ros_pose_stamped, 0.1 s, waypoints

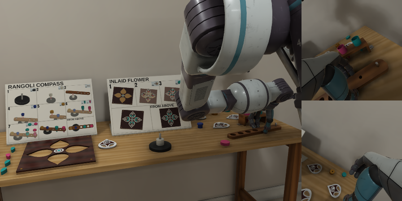R 792 -301 306, 0 0 -100, 100 0 0, 62, tips 21 17 153, 33 99 155, 10 99 155. L 622 -318 20, 1 0 -100, -99 -17 -1, 40, tips 22 -30 152, 33 -91 154, 9 -91 153. Base. Camera -558 494 514, 95 -20 -25, -21 -98 -2
right_pose: {position: {x: 0.7917, y: -0.3008, z: 0.3057}, orientation: {x: 0.707, y: 0.707, z: 0.000, w: 0.000}}
right_gripper: {position: 0.0623}
right_thumb: {thumb_x: 0.0213, thumb_y: 0.0166, thumb_z: 0.1533}
right_index: {index_x: 0.0335, index_y: 0.0995, index_z: 0.1548}
right_middle: {middle_x: 0.0096, middle_y: 0.0990, middle_z: 0.1546}
left_pose: {position: {x: 0.6223, y: -0.3184, z: 0.0198}, orientation: {x: -0.764, y: 0.645, z: -0.007, w: 0.003}}
left_gripper: {position: 0.0403}
left_thumb: {thumb_x: 0.0223, thumb_y: -0.0304, thumb_z: 0.1521}
left_index: {index_x: 0.0333, index_y: -0.0912, index_z: 0.1539}
left_middle: {middle_x: 0.0086, middle_y: -0.0909, middle_z: 0.1531}
base: {forward: 0.0000, left: 0.0000, turn_left: 0.000}

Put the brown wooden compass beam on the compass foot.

right_pose: {position: {x: 0.7920, y: -0.3011, z: 0.3051}, orientation: {x: 0.707, y: 0.707, z: 0.000, w: 0.000}}
right_gripper: {position: 0.0613}
right_thumb: {thumb_x: 0.0211, thumb_y: 0.0166, thumb_z: 0.1533}
right_index: {index_x: 0.0335, index_y: 0.0993, index_z: 0.1548}
right_middle: {middle_x: 0.0087, middle_y: 0.0987, middle_z: 0.1546}
left_pose: {position: {x: 0.6229, y: -0.3180, z: 0.0188}, orientation: {x: -0.763, y: 0.646, z: -0.009, w: 0.005}}
left_gripper: {position: 0.0262}
left_thumb: {thumb_x: 0.0241, thumb_y: -0.0538, thumb_z: 0.1460}
left_index: {index_x: 0.0322, index_y: -0.0774, index_z: 0.1519}
left_middle: {middle_x: 0.0086, middle_y: -0.0782, middle_z: 0.1511}
base: {forward: -0.0008, left: 0.0004, turn_left: 0.000}
